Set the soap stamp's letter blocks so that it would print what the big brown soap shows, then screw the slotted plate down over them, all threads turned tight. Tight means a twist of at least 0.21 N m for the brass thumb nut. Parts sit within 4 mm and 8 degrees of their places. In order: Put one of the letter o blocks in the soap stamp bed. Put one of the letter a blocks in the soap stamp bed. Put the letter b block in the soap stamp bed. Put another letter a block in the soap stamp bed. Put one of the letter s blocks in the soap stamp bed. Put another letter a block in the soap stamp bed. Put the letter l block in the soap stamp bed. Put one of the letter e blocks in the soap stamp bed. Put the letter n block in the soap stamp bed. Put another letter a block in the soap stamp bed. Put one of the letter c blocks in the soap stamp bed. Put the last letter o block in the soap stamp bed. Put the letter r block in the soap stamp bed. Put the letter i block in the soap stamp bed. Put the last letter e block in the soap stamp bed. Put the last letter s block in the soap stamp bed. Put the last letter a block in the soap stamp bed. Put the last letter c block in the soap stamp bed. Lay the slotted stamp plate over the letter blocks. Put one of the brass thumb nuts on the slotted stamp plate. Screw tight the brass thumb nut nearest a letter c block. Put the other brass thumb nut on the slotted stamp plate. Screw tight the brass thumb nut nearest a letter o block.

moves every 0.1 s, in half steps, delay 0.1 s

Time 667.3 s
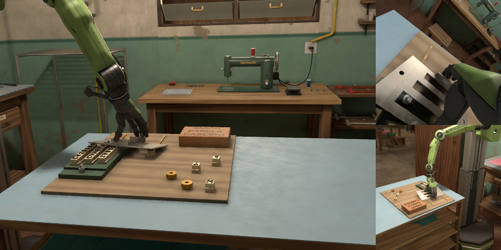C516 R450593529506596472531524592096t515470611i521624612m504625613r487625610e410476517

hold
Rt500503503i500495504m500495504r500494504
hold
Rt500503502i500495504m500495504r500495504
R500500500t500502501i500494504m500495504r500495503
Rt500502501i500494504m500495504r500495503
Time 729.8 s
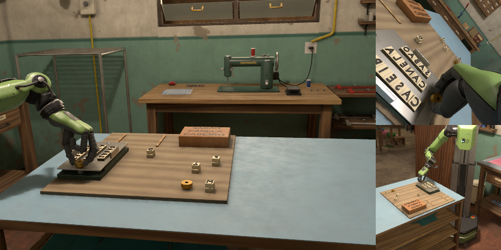C516 R425589477499598480600500496019t515530624i524562625m506565624r490541560e352542432

R502498496512528497500t504536484i497483494m499483493
R502498496514534497500t505540480i497482492m499481491r500501497
R502500494514536497500
R500500492516536495500i497484493
R500498492518536493500t509540480r500501499
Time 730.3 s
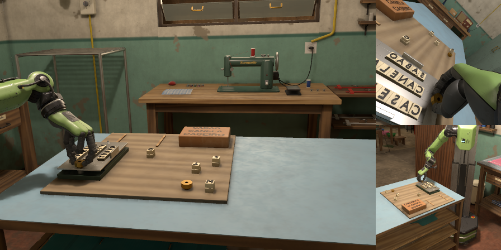C516 R426589477498600494595500468018t510530624i524559624m505565624r490541557e352543433

R498500490522538491500
R495500488521536489500t512540480i497486494r500501499
R496500490514524493500
hold
hold
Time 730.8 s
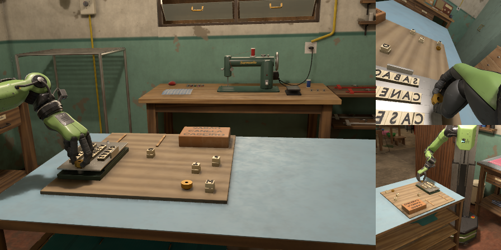C516 R426589477504600507586500448017t509531623i524560624m505565624r490543556e351541431

R500500498500500500500t514539480i496485494
hold
hold
Rt515539480i497483493m501480491
Rt514535484i498486494m501482492
Rt506515496i499494498m500492498
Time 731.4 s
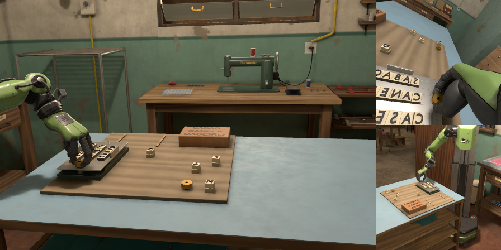C516 R426589477504600507586500449017t510531623i525560625m506566624r490543556e351541431

Rt499500500i499501500m499500500
Rt499498500i499502500m499502500
Rt500498500i499504500m499503500
Rt501497499i499504500m499504500
Rt503493500i499507500m500506500r500499504
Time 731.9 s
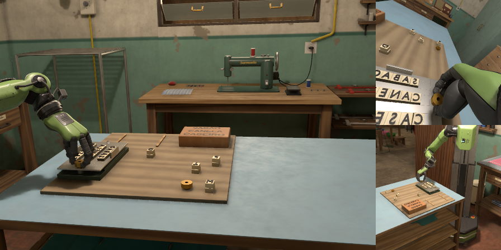C516 R426589477504600507586500448025t508527624i524565625m504569625r490543556e351541431

Rt505494500i499507500m502503500r500498506
R500500502t505497501i500505500m502500500r500497507
Rt503500501r500499506
Rt502501501
Rt501501500
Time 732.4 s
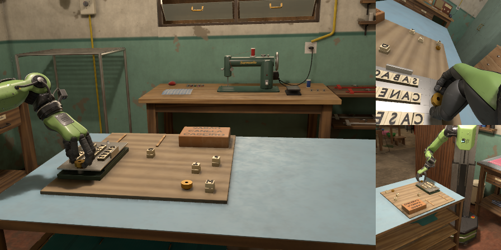C516 R426589477504600507586500448034t514522625i523571625m506571625r490540565e351541431

Rr500500501
Rr500500501
hold
hold
R500500500500502500500
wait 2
R500500502488484505500
R500500502479466511500
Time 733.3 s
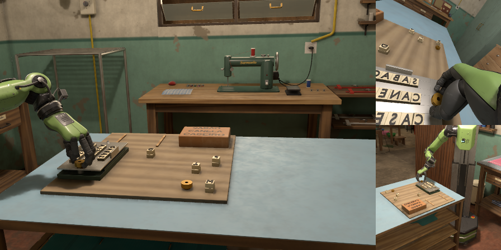C516 R426589477504600507586500448034t515523624i523571625m506571625r490540566e352542431

R500500504475458511500
R500500506476456509500
R498500506478454505500
R498500504482456503500
R498500502488472501500
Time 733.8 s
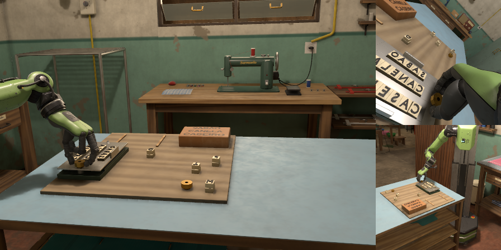C516 R425589477498599485599500486034t515523624i523571625m506571625r490540566e352542432

hold
hold
Rt500504500i500497500m501497500
R500500502500502500500m501496500
Rt500504500i500497500
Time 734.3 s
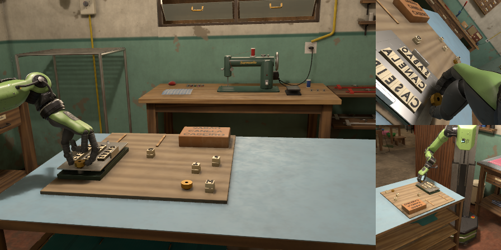C516 R425589477499598482600500493030t515524624i523570625m506569625r490540566e352542432

Rt500504500i500497500m500496500
R500500500t500504500i500497500m500496500
Rt500499500i500497500m500496500
Ri500497500m500501500
Ri500497501
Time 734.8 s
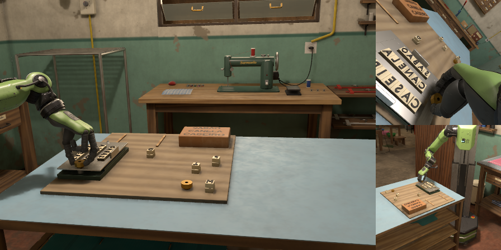C516 R425589477499598482600500493024t515526624i523565625m507566625r490540566e352542432

Ri500497501
Ri500496500
Rt500501500i500498499
Rt501513497i499493498m499494498r500500499
R500500500500502500500t502521494i498489496m499490496r500500497
R500498498504514500500m499491497
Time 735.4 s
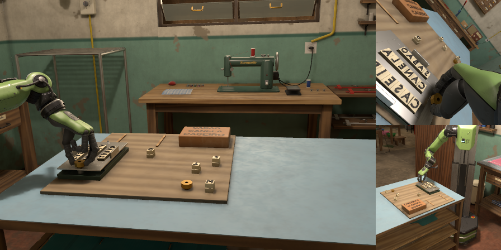C516 R426589477499598482600500493021t515528624i524562625m506565625r490540565e352542432

R500498496510526500500t502522493i498488496m500491497r500500497
R500498496514532497500t503526491i498486495m500489496r500500497
R500498496516532495500t504530488i498485494m499487495
R500498494516532495500t506534485i497483493m499484493r500500497
R498498492516534493500t508537482i496482492m499482492
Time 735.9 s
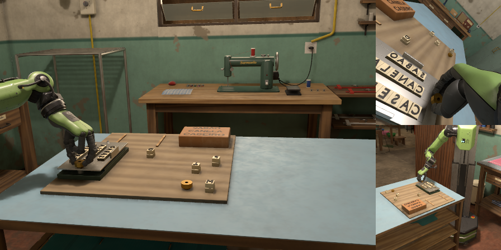C516 R426589477498600493595500470018t512529624i524559625m506565625r490540561e352543433

R498500492520534491500t509539481i496482492m499481491r500501497
R496500492520532491500
R496498490514522493500t513539481r500501498
hold
hold
